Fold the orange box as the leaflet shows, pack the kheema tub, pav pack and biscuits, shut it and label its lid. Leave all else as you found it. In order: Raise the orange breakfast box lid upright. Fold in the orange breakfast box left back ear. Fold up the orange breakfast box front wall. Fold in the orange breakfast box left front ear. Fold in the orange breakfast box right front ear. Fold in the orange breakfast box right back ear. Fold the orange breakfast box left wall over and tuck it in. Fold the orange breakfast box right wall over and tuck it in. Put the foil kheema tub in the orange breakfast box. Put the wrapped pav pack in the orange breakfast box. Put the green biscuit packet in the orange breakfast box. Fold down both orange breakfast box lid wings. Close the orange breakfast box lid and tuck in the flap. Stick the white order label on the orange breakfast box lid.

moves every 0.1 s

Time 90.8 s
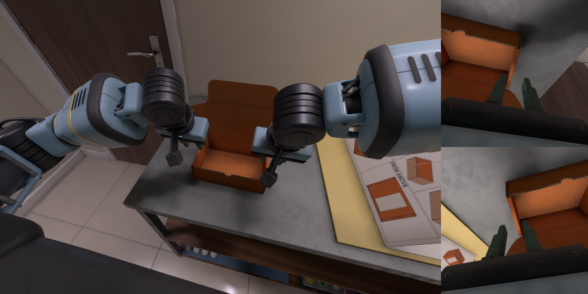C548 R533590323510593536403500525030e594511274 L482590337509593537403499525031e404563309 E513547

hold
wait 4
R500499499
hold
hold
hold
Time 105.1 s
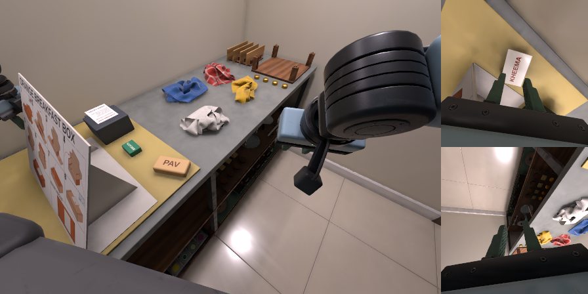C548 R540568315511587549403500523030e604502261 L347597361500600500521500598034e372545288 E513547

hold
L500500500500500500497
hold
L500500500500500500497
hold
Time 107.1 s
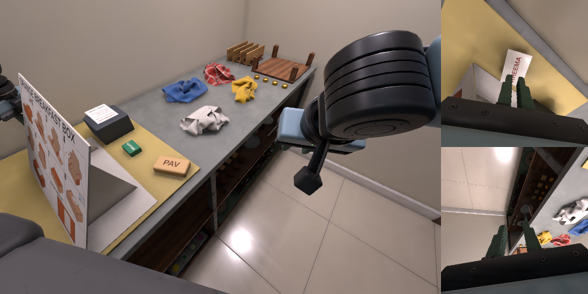C548 R540568315511587549403500523030e604502261 L347598361500600500521500598018e372545288 E513547

L500509501500502500540
L500510500500502500540
L500509500500502500529
L500509500500501500515
L500510501500501500500
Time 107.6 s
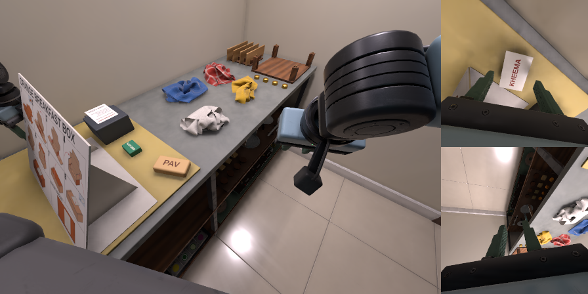C548 R540568315511587549403500523030e604502261 L347603362500600500525500597076e373547289 E513547

L500511501500502500500
L500514500
L500518500500501500497
L500519500
L500517500
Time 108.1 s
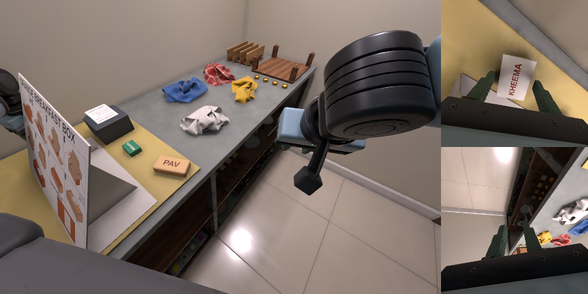C548 R540568315511587549403500523030e604502261 L347611362500600500527500596073e373550289 E513547

L500509500500500500497
hold
L500500500500500500497
hold
L500500500500500500497
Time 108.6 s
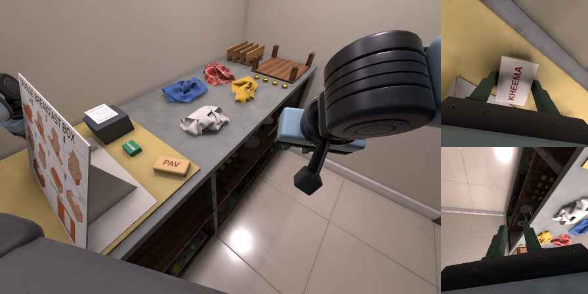C548 R540568315511587549403500523030e604502261 L347614362500600500527500596067e374551290 E513547

hold
L500500500500500500497
hold
L500500500500500500497
hold
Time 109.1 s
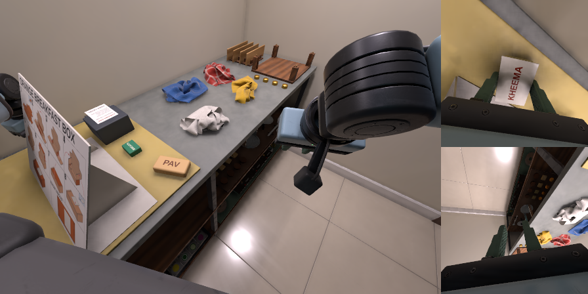C548 R540568315511587549403500523030e604502261 L347614362500600500527500596058e374551290 E513547

L500500500500500500497
hold
L500500500500500500497
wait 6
L500490500
L500478500
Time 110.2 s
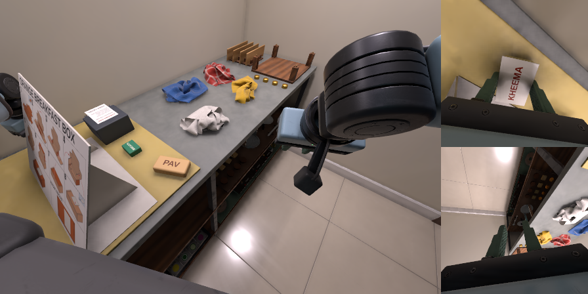C548 R540568315511587549403500523030e604502261 L347612362500600500527500596056e374550289 E513547

L500469500
L500465500
L500461500
L500458500
L499455505502499503500
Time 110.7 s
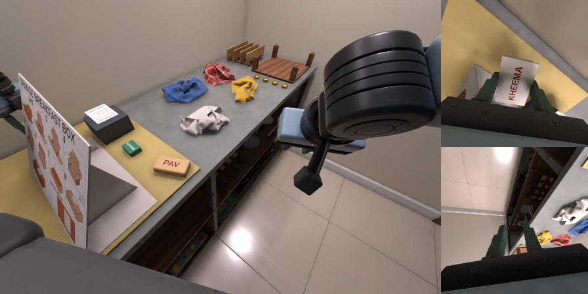C548 R540568315511587549403500523030e604502261 L347593362500600500527500596056e373544289 E513547

L498453511505500507500e502479501
L498450516508500510500
L497448520510500512500
L498447522510500513500
L500447520510500512500
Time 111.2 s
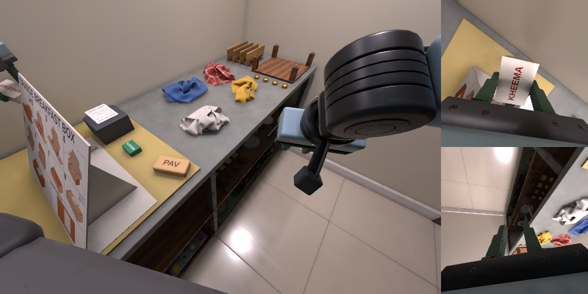C548 R540568315511587549403500523030e604502261 L346565371482597515527491596056e376533291 E513547

L509449516507499509500
L519451511504498505500
L532452506501498501500
L537457501499497498500
L524474499
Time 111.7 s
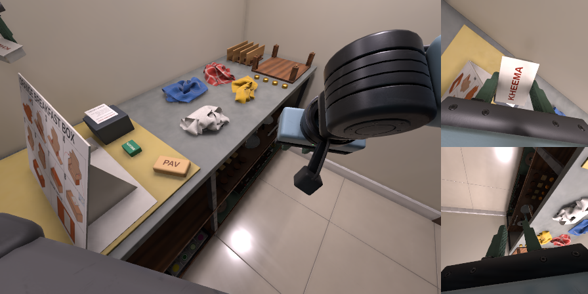C548 R540568315511587549403500523030e604502261 L358538376474595520525487596056e386521297 E513547

L508492499
L499501500
hold
hold
hold
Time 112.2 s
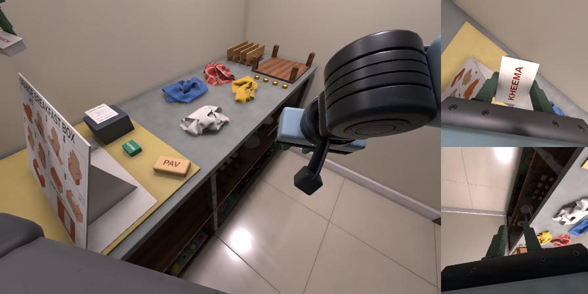C548 R540568315511587549403500523030e604502261 L360536376474595519524487596056e387519298 E513547

hold
B499499502
B498498510
B496496521
B493493532
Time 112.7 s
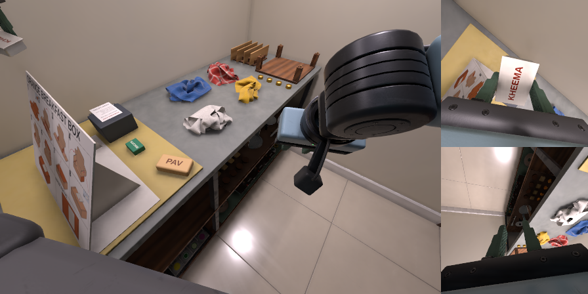C548 R540568315511587549403500523030e604502261 L360537376474595519524487596056e387519297 E513547

B491490541
B490488551
B488486559
B486484566
B486483571
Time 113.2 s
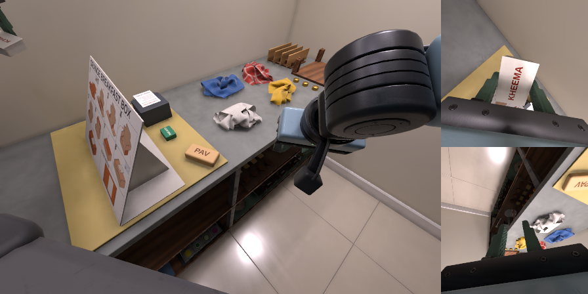C548 R540568315511587548403500523030e604502261 L360537376474595519524487596056e387519297 E513547

B485482575
B485482577
B484482578
B484482578
B485482576
